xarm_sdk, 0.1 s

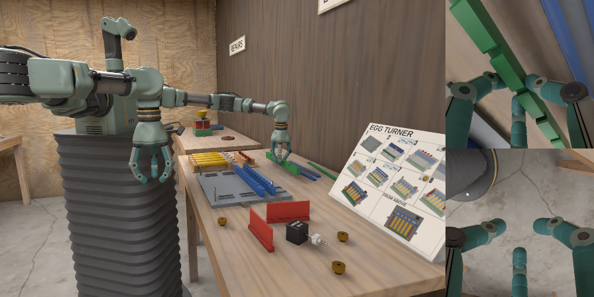R 340 -296 164, 0 -1 -100, 43 -90 1, 37, tips 0 -26 146, 23 13 147, -23 13 147. L 613 390 51, 0 0 -100, 86 51 0, 21, tips 0 15 147, 17 -11 148, -17 -11 148. Base. Camera 728 -919 387, -29 93 -21, 96 29 -2
right.set_servo_cartesian([339.6, -296.5, 164.5, 179.7, 0.1, 25.5])
right.set_gripper_position(219)
right.move_thumb(0.0, -26.3, 146.4)
right.move_index(22.7, 13.1, 146.9)
right.move_middle(-23.0, 13.1, 147.0)
left.set_servo_cartesian([613.0, 390.4, 50.6, 179.8, 0.0, 120.6])
left.set_gripper_position(126)
left.move_thumb(0.0, 15.1, 147.2)
left.move_index(16.6, -11.3, 148.0)
left.move_middle(-16.9, -11.3, 147.9)
base.move(0.0, 0.0, 0.0)

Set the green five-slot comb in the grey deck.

right.set_servo_cartesian([339.7, -296.8, 164.4, 179.7, 0.0, 25.5])
right.set_gripper_position(217)
right.move_index(22.5, 12.8, 146.8)
right.move_middle(-22.8, 13.0, 147.0)
left.set_servo_cartesian([606.6, 349.4, 70.7, 179.9, -0.1, 120.6])
left.set_gripper_position(39)
left.move_thumb(0.0, -2.5, 137.8)
left.move_index(9.1, 1.6, 142.8)
left.move_middle(-9.3, 1.5, 142.8)
